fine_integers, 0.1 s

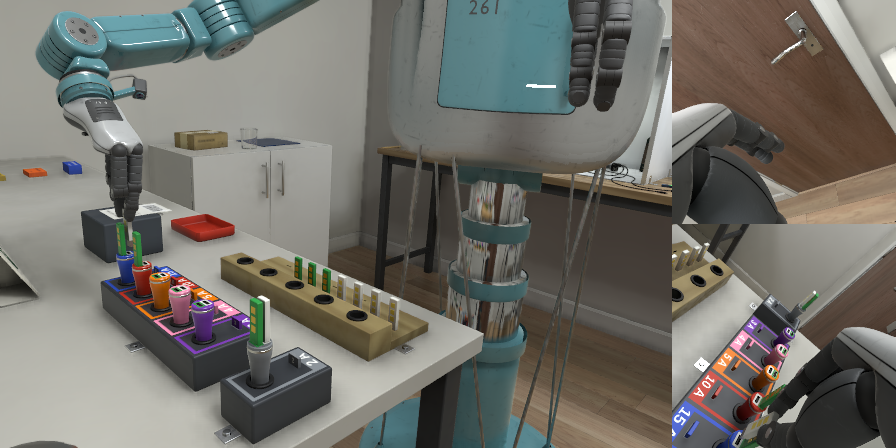R 474 -411 141, 0 2 -100, 46 89 2, 1, tips 15 36 125, 17 58 126, 7 45 63. L 464 92 310, 0 0 -100, -100 0 0, 96, tips 15 12 123, 21 -106 124, 4 -106 125. Base. Camera 947 70 313, -89 -36 -28, -39 92 4
47449,-41149,14125,-7418,-30469,-343,59,1512,3563,12462,1670,5778,12564,652,4466,6270,46365,9208,30983,22217,-22210,-4,9600,1522,1198,12310,2118,-10567,12424,410,-10621,12529,0,0,0

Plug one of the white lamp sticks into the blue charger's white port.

47459,-41164,13525,-7426,-30553,-237,0,1813,4863,12062,1792,4568,12132,652,4466,6256,46366,9215,30977,22216,-22207,-6,9600,1522,1198,12310,2118,-10567,12423,410,-10621,12529,-4,11,1
